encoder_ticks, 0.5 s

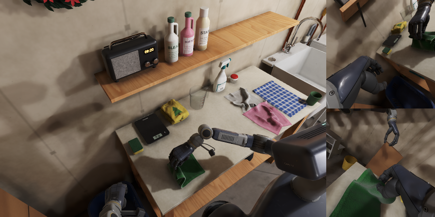R joints 16 48 -65 82 83 -59 -47, 443 124 102, 0 35 -94, -1 94 35, 3, tips 16 44 121, 20 62 126, 3 61 126, -13 54 122, -27 57 109. L joints -82 -56 123 102 86 -85 -32, 402 423 203, 16 -8 -98, -90 40 -18, 29, tips 15 -25 124, 21 -68 125, 4 -69 125, -13 -68 122, -27 -71 109. Torso joints 615. Base. Camera 37 403 1055, 61 -33 -72, -51 -86 -5
2234,2592,1310,2980,2989,1378,1511,3,16,44,121,20,62,126,3,61,126,-13,54,122,-27,57,109,1110,1405,3442,3214,3027,1086,1685,29,15,-25,124,21,-68,125,4,-69,125,-13,-68,122,-27,-71,109,615,0,0,2048

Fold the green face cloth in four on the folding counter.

2373,2487,1315,2989,3078,1336,1326,0,19,68,109,20,41,118,4,49,121,-13,54,121,-27,56,109,1110,1406,3441,3213,3027,1087,1684,29,14,-24,124,21,-68,125,4,-69,125,-13,-69,122,-27,-71,109,616,0,0,2048
